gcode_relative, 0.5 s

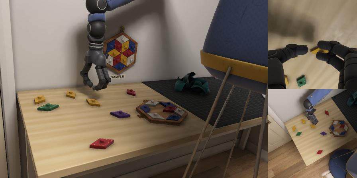R 710 11 858, -1 -1 -100, -99 -12 1, 20, tips 0 -22 159, 15 21 160, -15 20 160. Base. Camera -49 601 1216, 62 -71 -34, -72 -69 12

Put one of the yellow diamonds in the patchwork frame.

G91 G1 X71.4 Y63.2 Z-10.8 A0.2 B-0.3 C4.5 S19.8
